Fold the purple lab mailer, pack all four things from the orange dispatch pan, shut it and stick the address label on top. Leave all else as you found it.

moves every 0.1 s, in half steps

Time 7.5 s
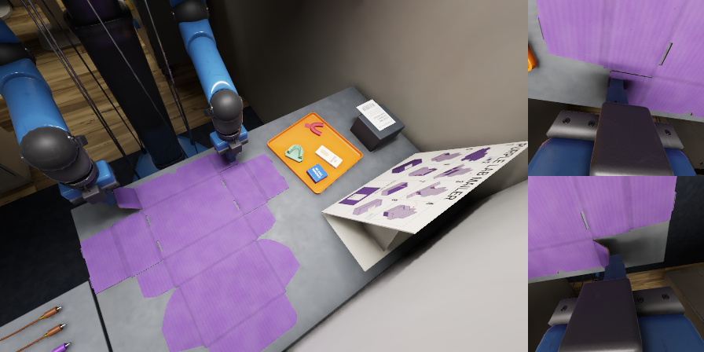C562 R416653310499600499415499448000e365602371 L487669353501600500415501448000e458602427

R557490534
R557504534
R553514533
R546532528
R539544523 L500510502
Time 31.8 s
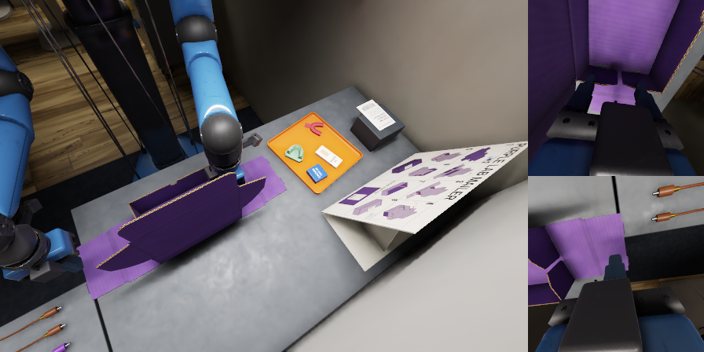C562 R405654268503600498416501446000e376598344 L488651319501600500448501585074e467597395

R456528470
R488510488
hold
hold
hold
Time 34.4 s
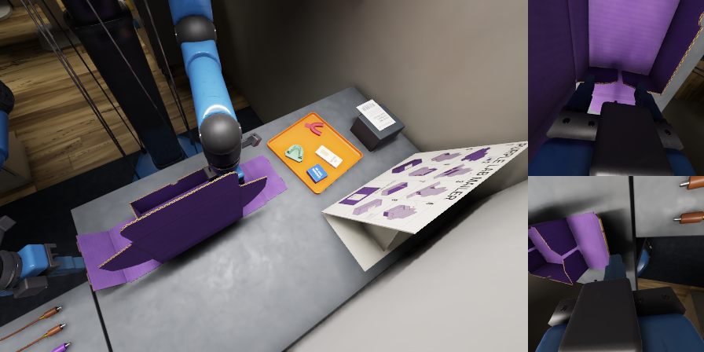C562 R410654271534592521423540451000e373596336 L488651319501600500448501585074e467597395

R547548532501500504500
R520550510492500512500
R509550504489500514500
R509556506489502514500
R517538513496502501500
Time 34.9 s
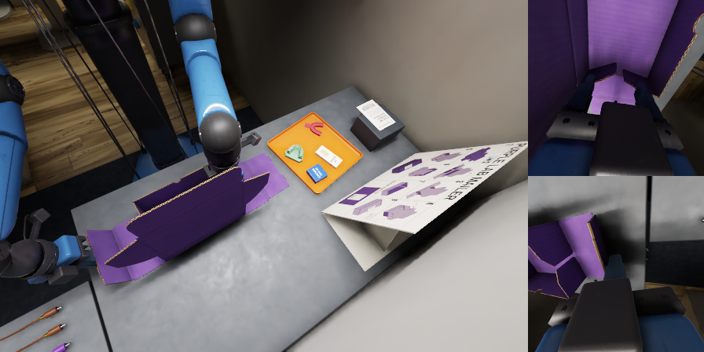C562 R415664276526595515420530449000e376597341 L488651319501600500448501585074e467597395

R521486502497504484530
R519454502499506474500
R522450508500508469500
R529458511500508469500
R540466515501508471500
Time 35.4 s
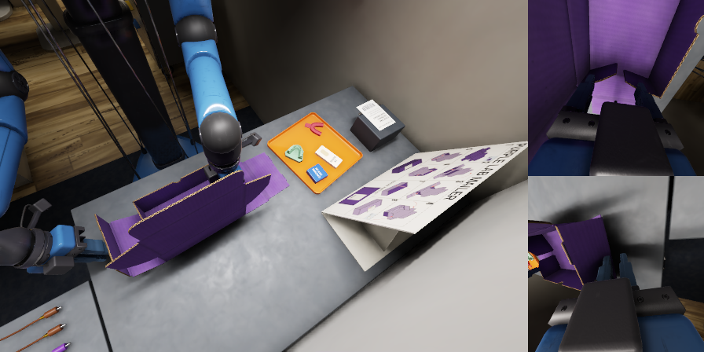C562 R421655278548587512426547453024e372600348 L488651319501600499448501585074e467597396

R553470522498508478500
R560474527495508487516
R554486524487508498500
R545498520480506512500
R542506518472506524500
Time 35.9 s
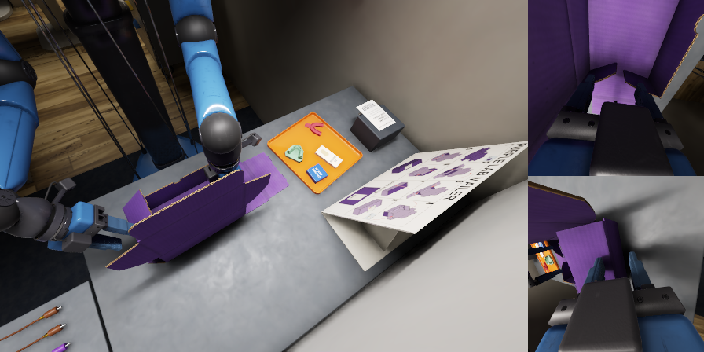C562 R434648285554584500426548453046e371602358 L488651319501600499448501585074e467597396

R542510516465506531500
R538518517466504533500
R533528514469502530500
R526538509472502522500
R515542501475502517500
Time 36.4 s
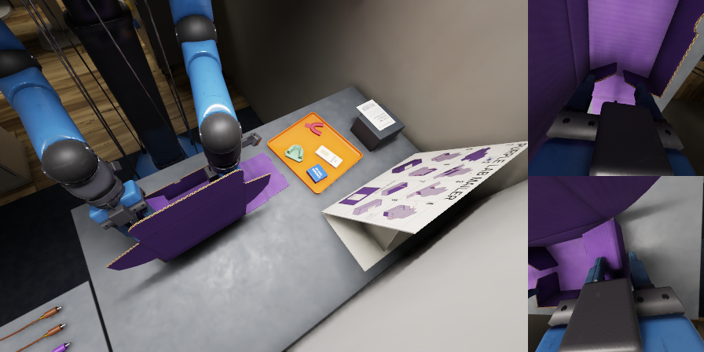C562 R443652289531591471416512447046e371602364 L488651319501600499448501585074e467597396

R506544499482500514500
R502546498490500512500
R493552493
R487544486498500502460
R483536485500500500460
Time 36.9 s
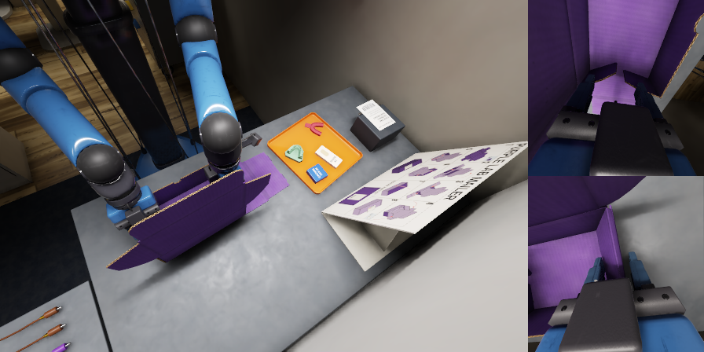C562 R443663288523590463416500446046e371602365 L488651319501600499448501585074e467597396

R481526487500500500460
R486516490
R491516494500500502462
R493514493
R492516491
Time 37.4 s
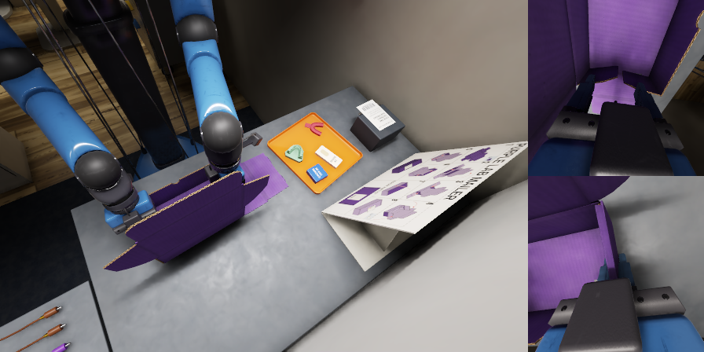C562 R441665288524590464416500446013e371602364 L488651319500600499448501585073e467597396

R492524491
R493532493500500500497
R492536491
R490540492
R490542492
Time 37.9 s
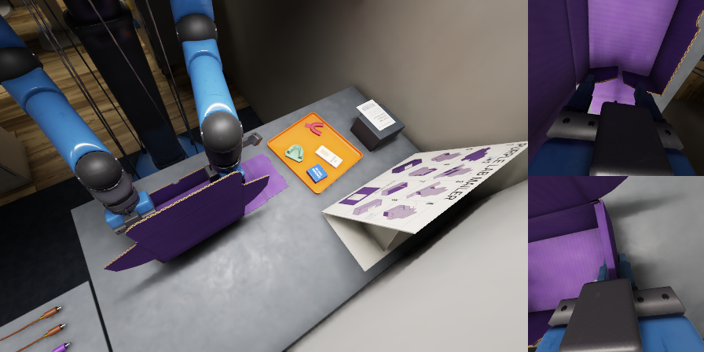C562 R441666288524590464416500446014e372602364 L488651319500600499448501585073e467597395

R492540491
R492540491498502500500
hold
R492540491498502500510
R492540491496502499503
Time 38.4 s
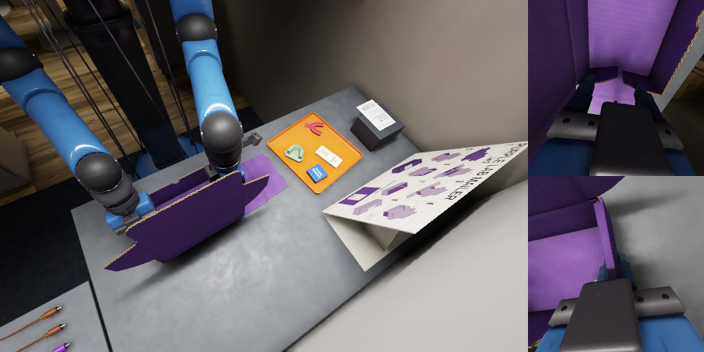C562 R441666288523591465416500446014e372602364 L488651319500600499448501585073e467597395

hold
hold
hold
R494538491
hold
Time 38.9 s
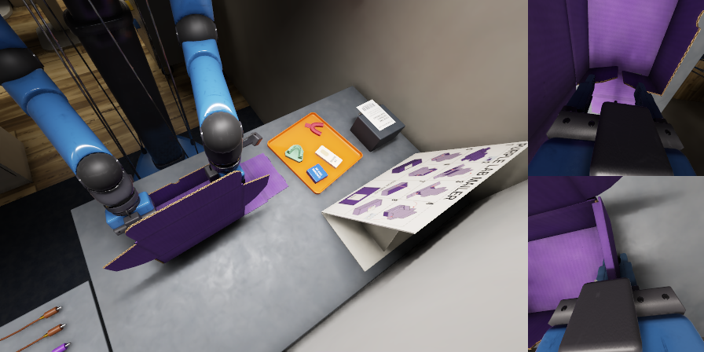C562 R440667288522591465416499446017e372602363 L488651319500600499448501585073e467597395

hold
R497520496498500498500 L505490507502488500460
R500506498500500500483 L515462513502474502460
R502502498 L530464517502458500460
L539488531502444500460
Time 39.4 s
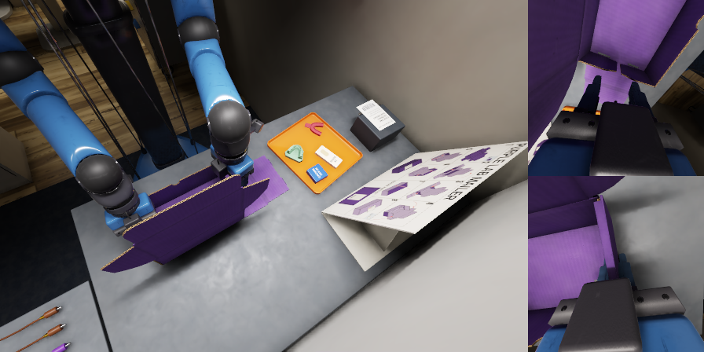C562 R440667287521592467415500447013e372602364 L493645322500600501429500570045e467598397

L542502539500436500460
L544506538500434500462
R500502498 L546512536500436500500
R497504496 L548516536500436500500
R497510496 L552520537500436500500
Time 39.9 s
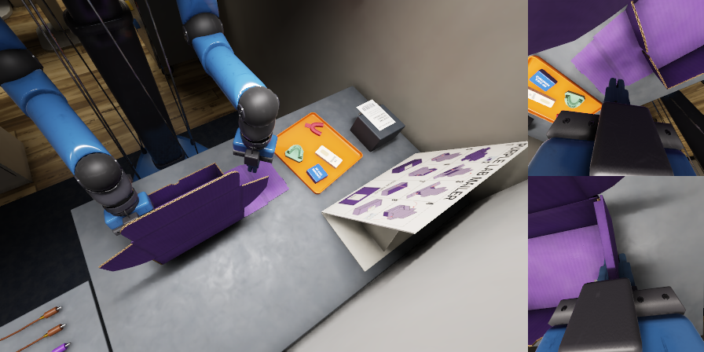C562 R440666287522591466415500447013e371602364 L506646333500600500401500514000e469599403

R497512496 L554524538500436498500
R500512498 L557530540502434498500
R500512498 L561534539502436500500
L562538539500436500500
L558536538500440498500
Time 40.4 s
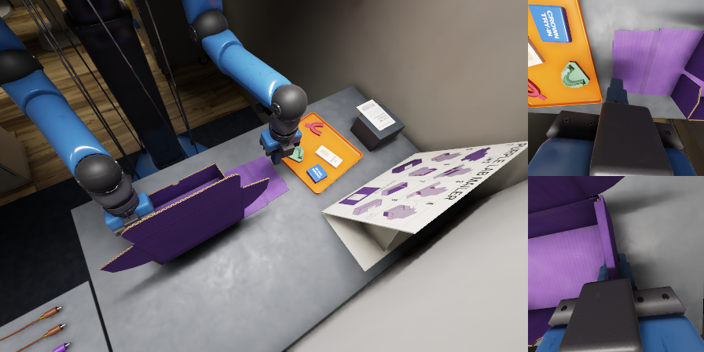C562 R440667287521592466415500447013e372602363 L522655345500600500412500453000e473599407

L535522524500464498500
L511508506
hold
L497502496502500500500
hold
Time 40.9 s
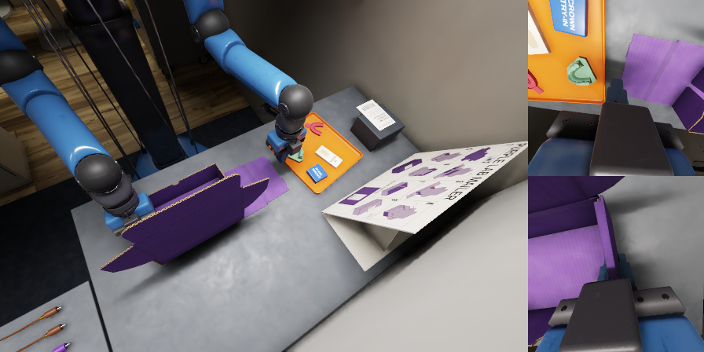C562 R440667287521592466415500447013e372602363 L525656346500600500417500444000e474599407

hold
L502504500
hold
L503524493500502500500
L507560484498506500500
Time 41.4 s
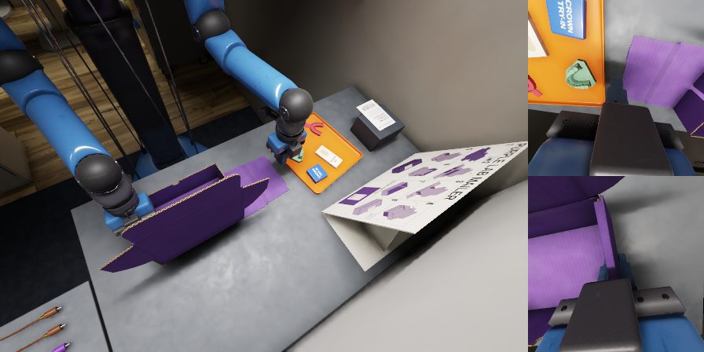C562 R440667287521592466415500447013e372602363 L526660345500600500416500445000e474599407

L507570484
L504552491
L499530494
L491512494
L488502492
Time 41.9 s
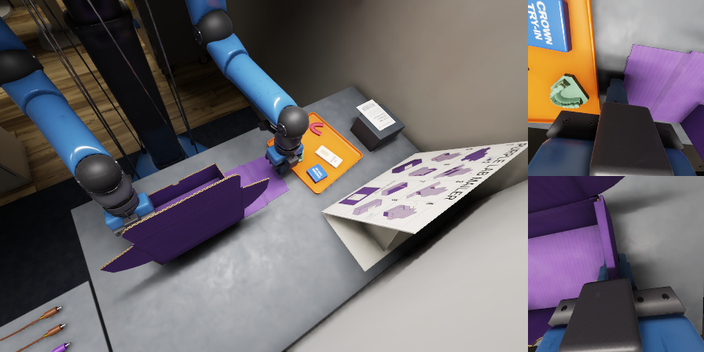C562 R440667287521592466415500447013e372602363 L525669343500600500416500446000e476598404

L490502492
L490494492499502504500
L491478494496502509500
L486464490487500519500
L479456488480500532500
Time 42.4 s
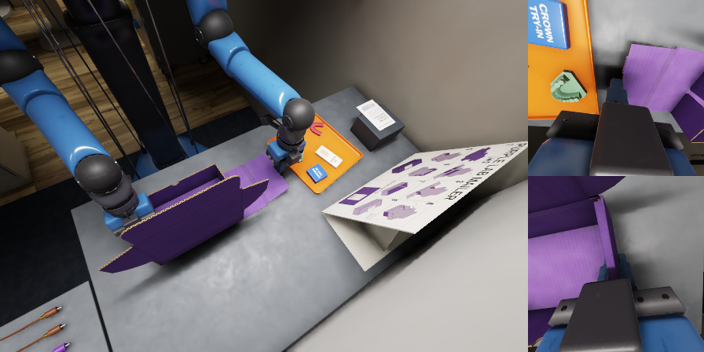C562 R439667287520592466415499447013e372602363 L524663342491599494416489447000e476598405

L470456481473502542500
L461458475472500544500
L449476469478500535500
L440506463
L445536466500502502500
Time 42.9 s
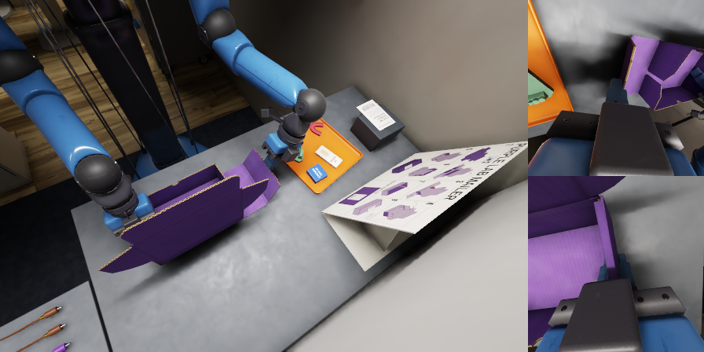C562 R439667287520592466415499447013e372602363 L512657335466591478423459452000e478598405

L472546479505500493500
L488550490508500488500
L495550497509500482500
L495524495502498487500
L490488492488496500500
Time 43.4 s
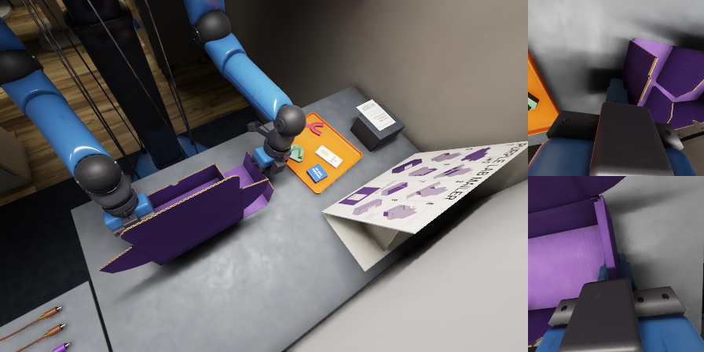C562 R439667287521592466415499447013e372602363 L509665333476595481419469449000e474599405

L487462486478496510530
L482454483472494514500
L477454478472492514500
L472460473472492514500
L463466466476492511500
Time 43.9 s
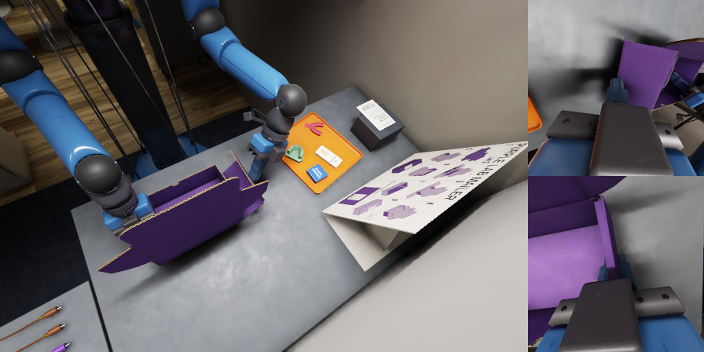C562 R439667287520592466415499447013e372602363 L504653328468584457427449454005e470601412

L452470462481492506500
L452480460487492496533
L459492465497492482500
L464500470504494469500
L466504472510494459500
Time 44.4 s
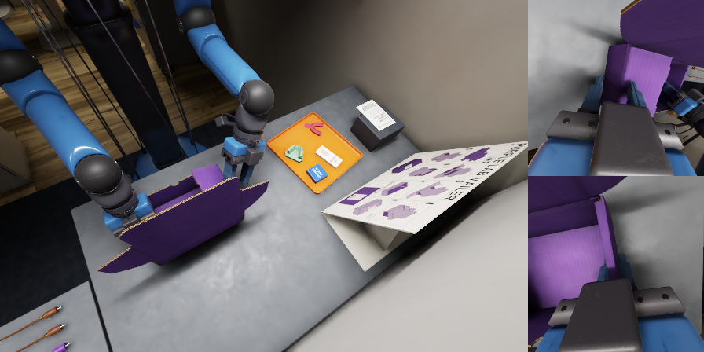C562 R439667287520592466415499447013e372602363 L492648319485586452422459452045e463602417

L468510473514494457500
L471520477514496459500
L478528482511498463500
L489536486506498468500
L497540493503500475500
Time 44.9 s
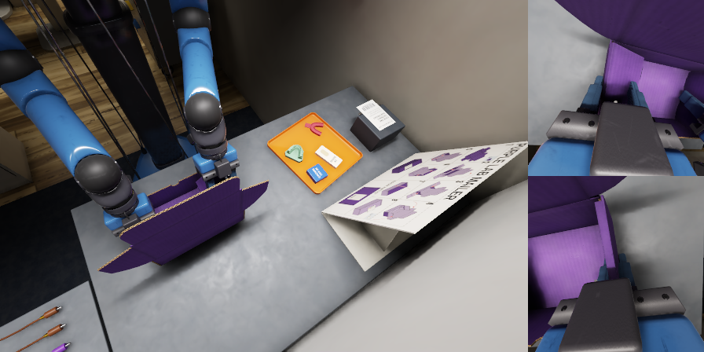C562 R439667287520592466415499447013e372602363 L486653315518590460416494447047e461602416

L499544496505500485500
L502552502505500493500
L509558504
L516546507502500502490
L520534510500500502460
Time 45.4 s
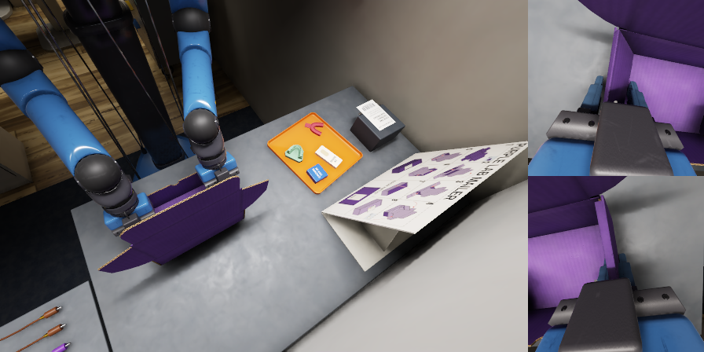C562 R439667287521592466415499447013e372602364 L488664316523590463415500447046e460602416

L518520509500500500460
L512514510502500500460
L511516506500500500464
L509518504
L502522502
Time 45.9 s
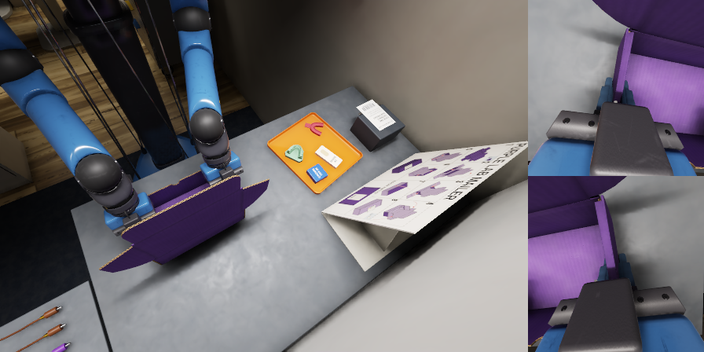C562 R440667287521592466415499447013e372602363 L490665317523590462415499447014e461602416

L500530500
L500536500502500500496
L500540500
L500542500
L500544500
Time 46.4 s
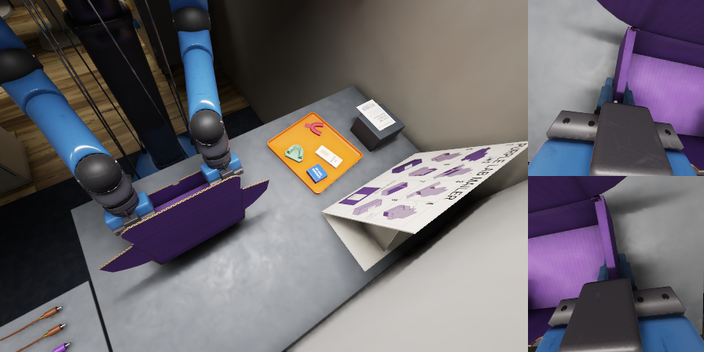C562 R440667288521592466415499447013e372602363 L490666317523590464415500447014e461602416

L500542500500500500510
L502538498
hold
hold
hold
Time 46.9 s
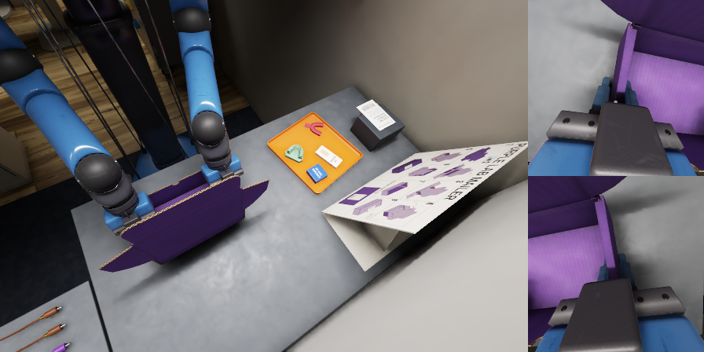C562 R439667288521592466415499447013e372602363 L490667318521591464415499447024e461602415

L504536497495500495492
hold
hold
hold
hold
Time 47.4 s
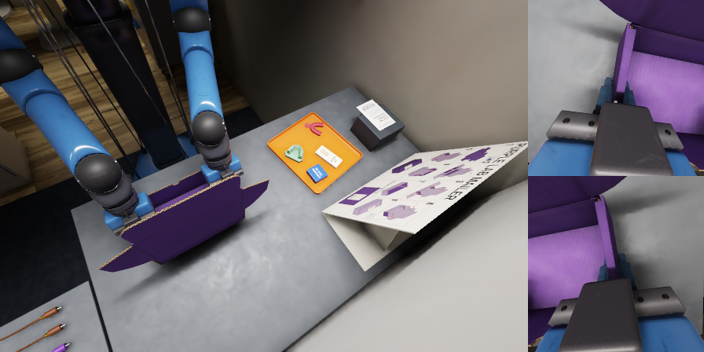C562 R439667288521592466415500447013e372602363 L490667317521591464415499448017e461602415

hold
hold
R500508498498500500515 L502518500497500496511
R500504500500500500500 L500504500498500500500
R500500498 L502498498
R500490498 L502488498495500497500
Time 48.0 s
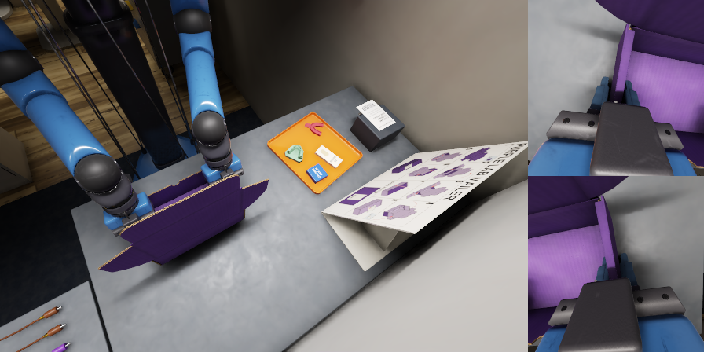C562 R439666287521592466415500447025e372602364 L490666317520592465415498448028e461602415

R500458500 L502444500497500494500
R502422500 L507400503497498496528
R500408500498496500500 L523396516502496502500
R495414497498490500532 L544418530511494506500
R482440493496470503500 L572458547521492512500
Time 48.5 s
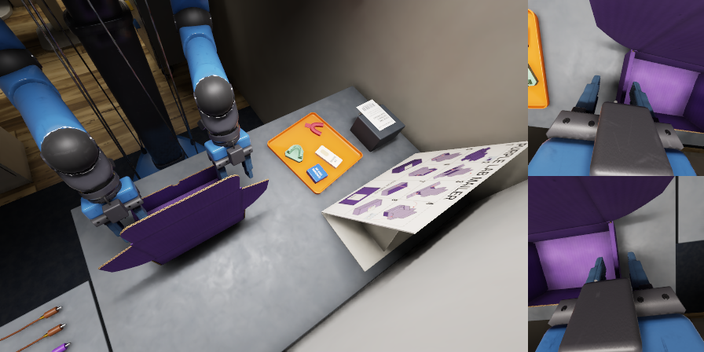C562 R438644287523591466419499441049e371602364 L497643322519593469416499445056e461602416

R469468488495450507500 L596494563528488517500
R461488487494440509500 L607508569526488517500
R459496490494436509500 L611510566521488514500
R458500492494436509500 L612510562514488510500
R457498490494436509500 L613512560507488505500
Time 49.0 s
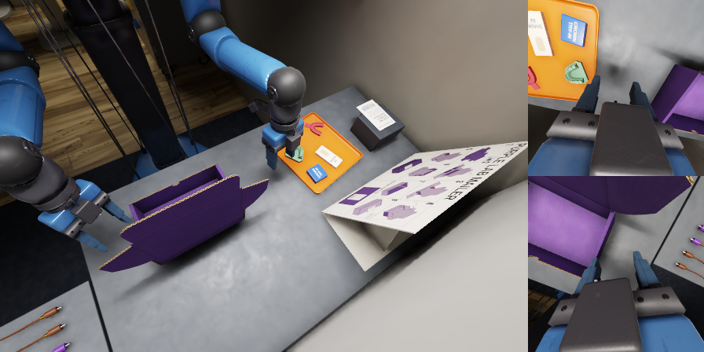C562 R427641284533592478466489407060e369602365 L527645340509599488423499436056e471600408

R455498490494436511500 L615512555502488502500
R455500490494436511500 L616514553502488498500
R457500490496436509500 L618514553502488498500
R455500490496436509500 L614516551500488500500
R455500490494436509500 L596534545500490500500
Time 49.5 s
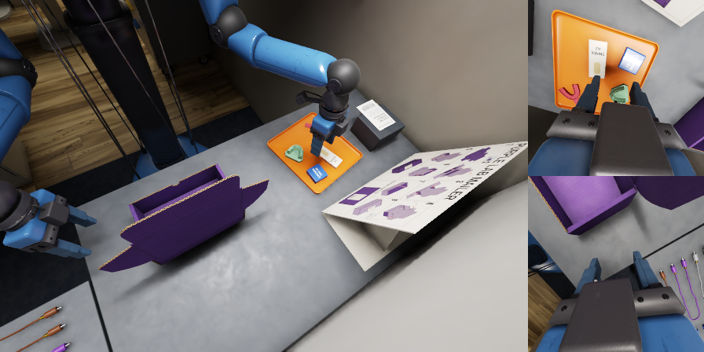C562 R415640281533594494528484405060e370602360 L558649354509599490431499428056e485596406

R458500492494442509500 L574550535500492498500
R473500495497464507500 L541536521
L514512508
hold
hold
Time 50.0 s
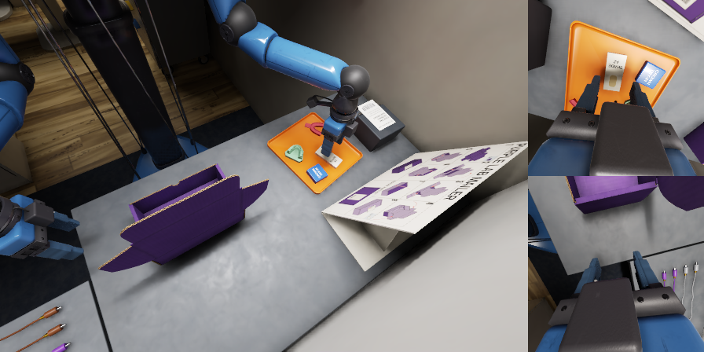C562 R410640281531595499548484414060e370601356 L565655358510599490433499426056e491594405

hold
hold
L502504500
R498502502
hold
L500502500
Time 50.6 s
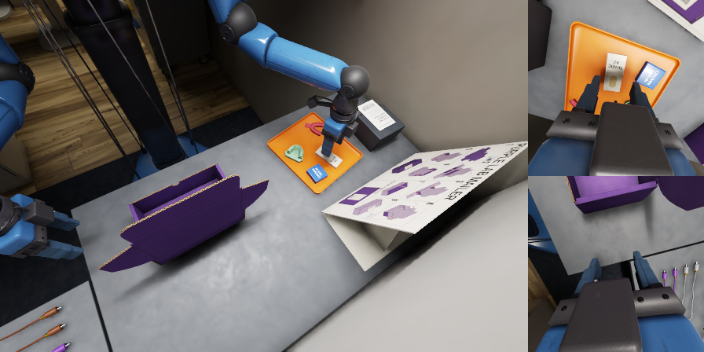C562 R410640281530595499548484414060e370601356 L565655357510599490433499426056e491594405

hold
hold
L506540501502500500500
L510574500
L508566498
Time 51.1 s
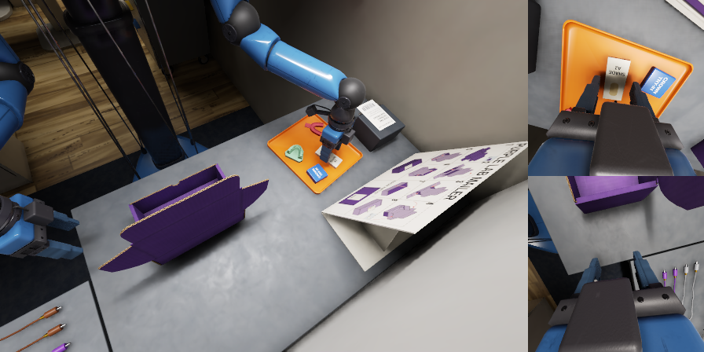C562 R410639281531595499548484414060e370601356 L566665357510599491433500426056e493593404

L504542499
R500502500 L502520500
hold
hold
L500504500500500500473
L500504500
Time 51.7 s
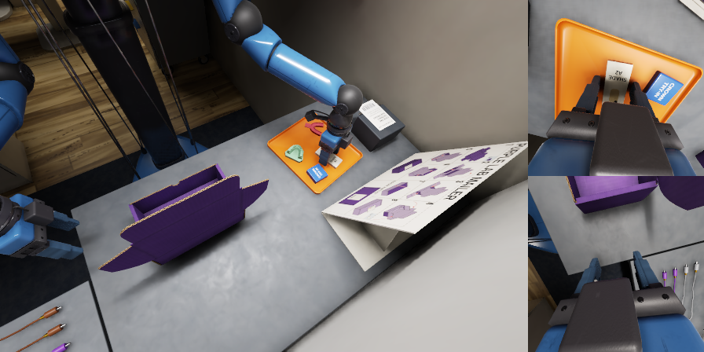C562 R410639281531595499548484414060e370601356 L567668357510599491433500426055e494592403

hold
hold
hold
hold
hold
hold
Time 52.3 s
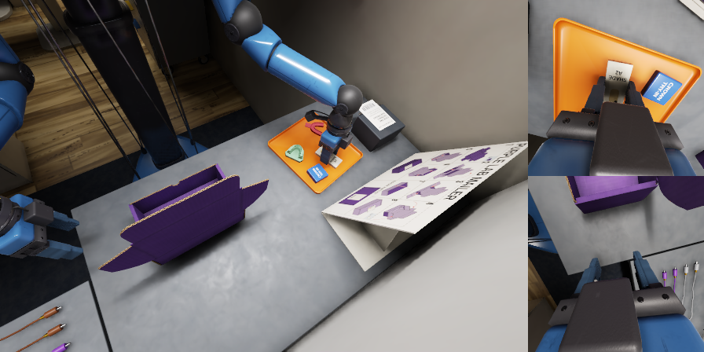C562 R410639281531595499548484414060e370601356 L567668357510599491433500426038e494592403

L498452498
L491402496
L462398483500502500500
L431420470502506502500
L409450459502508502500
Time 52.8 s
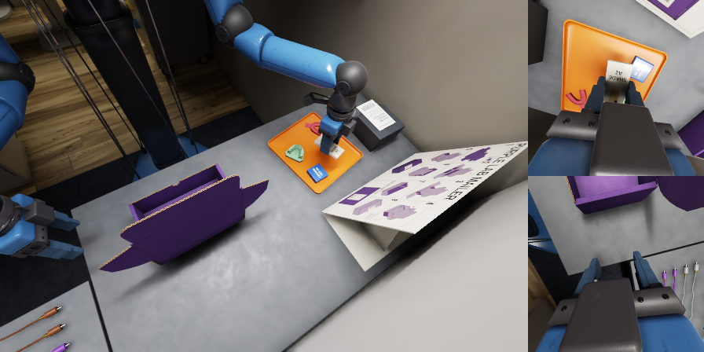C562 R410639281530595499548484414060e370601356 L559648354510599491431501427038e487595405

L395478451500508502500
L389494450500506502500
L387498451498506500500
L387498451498508500500
L388498448500508502500
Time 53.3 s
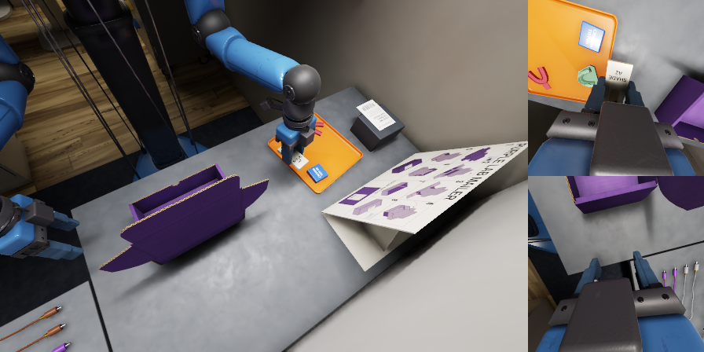C562 R410640281530595499548484414060e370601356 L529644340510599490427501432038e473600407

L390498446500508502500
L389498442498508502500
L390500438498508502500
L394502435500508502500
L396502435500508500500
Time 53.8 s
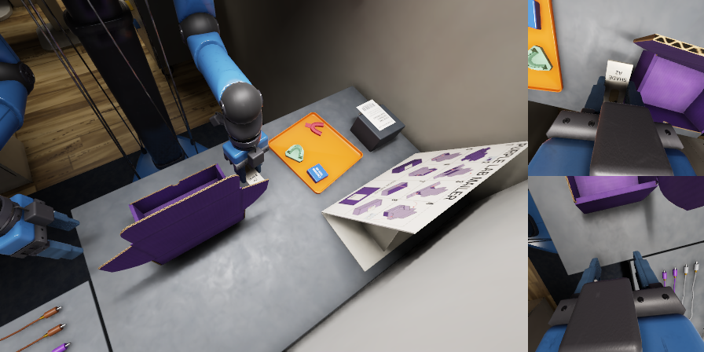C562 R410639281530595499548484414060e370601356 L499643324509599490422501438038e467600404

L396502435498508500500
L394502435498508502500
L395502433498508502500
L396502435500508502500
L396502435500508500500
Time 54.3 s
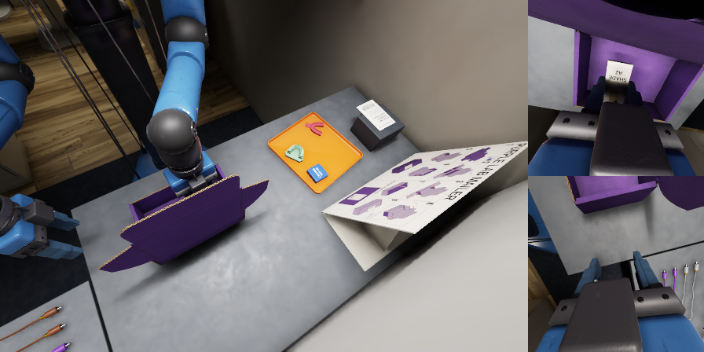C562 R410639281530595499548484414060e370601356 L470644306508599490417501444038e461596391

L398506434498508500500
L407518439498506502500
L443548456498504502500
L483578475
L503590485
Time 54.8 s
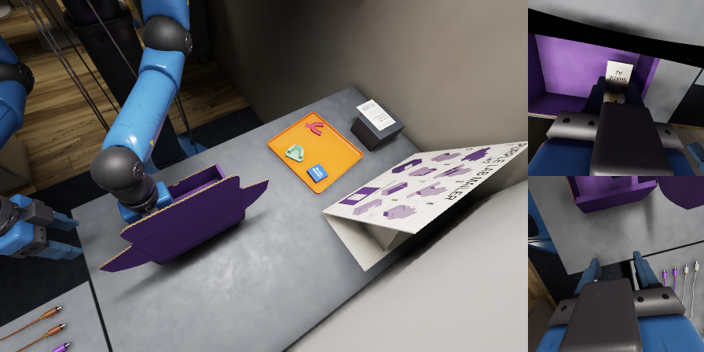C562 R410640281531595499548484414060e370601356 L451654293507599489415501447038e454590378

L508584488
L507564495
L502540498500500500510
L500520500500500500509
hold
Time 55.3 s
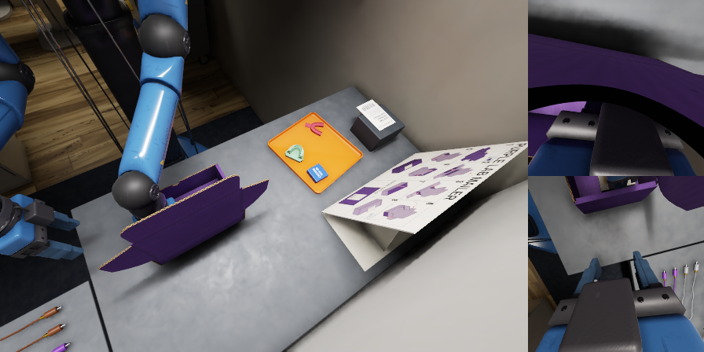C562 R410640281531595499548484414060e370601356 L452668291507599489415500448038e455586373

hold
hold
hold
hold
hold
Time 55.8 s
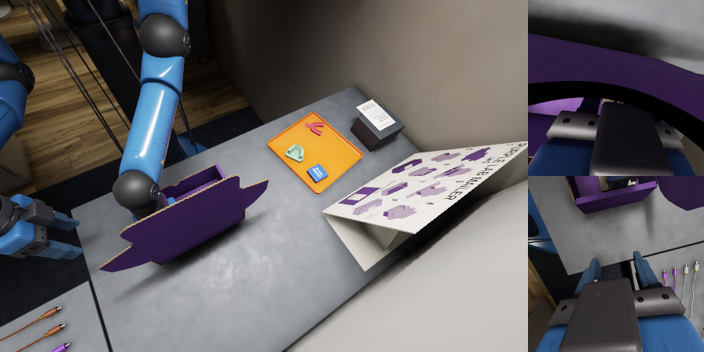C562 R410640281531595499548484414060e370601356 L453668291507599489415500448047e455587374

L497454505
L494402511500500500511
L498386519
L511398526
L549438542
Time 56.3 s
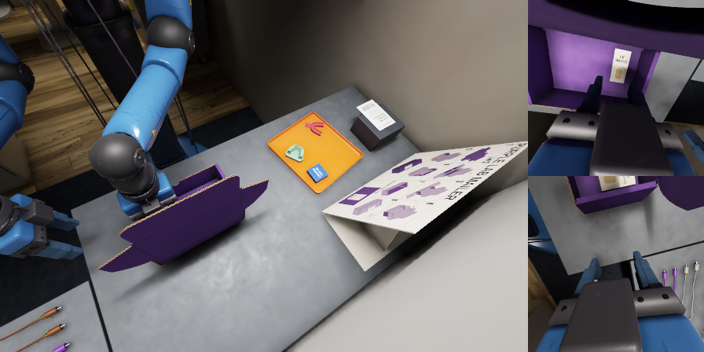C562 R410639281531595499548484414060e370601356 L454644296507599488415500448054e455591381

L584480555
L600500562
R502502500 L604504564
L602504564
L600504564
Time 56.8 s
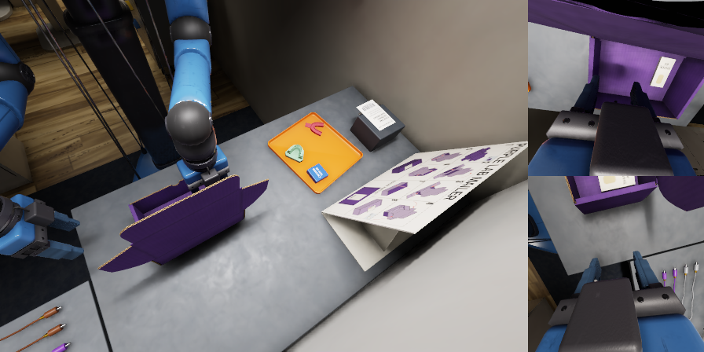C562 R410640281531595499548484414060e370601356 L482643313506599489415499448058e463598396

L600504562
L600504562500500498500
L602504562
L603506560
L608508553
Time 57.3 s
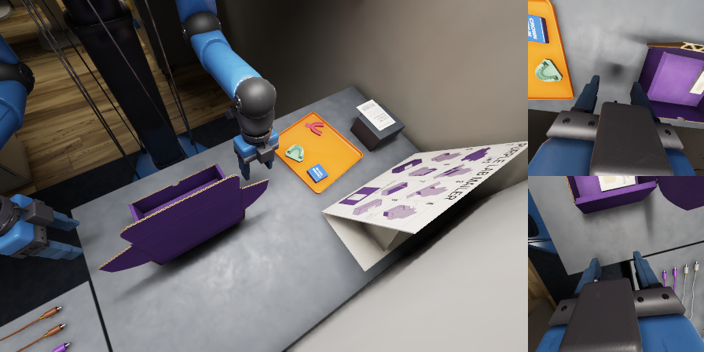C562 R410639281531595499548484414060e370601356 L510644330506599488415499448058e468600406

L609510546
L611512538
L616514529
L617516524
L612520523
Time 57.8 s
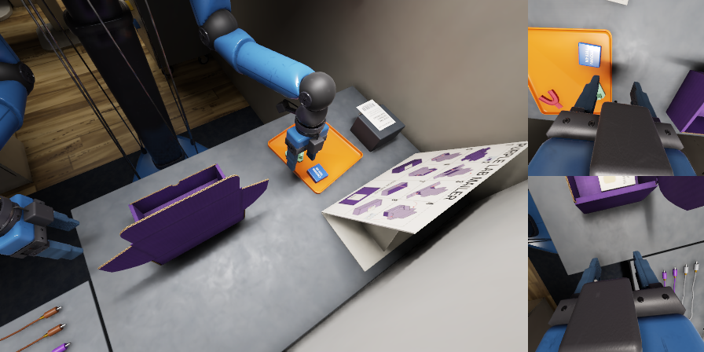C562 R410640281531595499548484414060e370601356 L541647339506599488415499448058e479597403

L593538519
L570550515
L538536509
hold
hold
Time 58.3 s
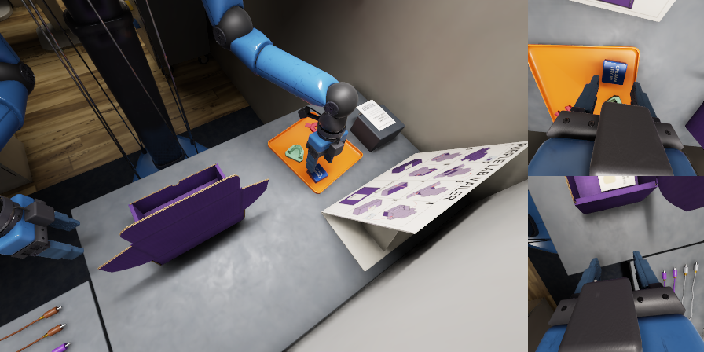C562 R410640281530595499548484414060e370601356 L553655342507599488415500448058e488594400

hold
hold
hold
L508542498500500500510
L512576500
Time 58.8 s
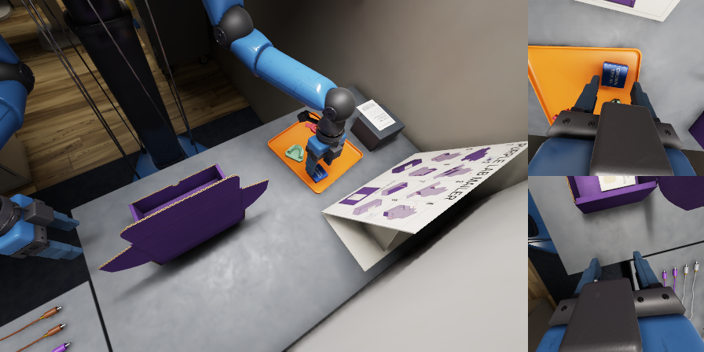C562 R410639281531595499548484414060e370601356 L554661342507599489415500448058e489594400

L508566498
L504542497
L502520498
hold
hold
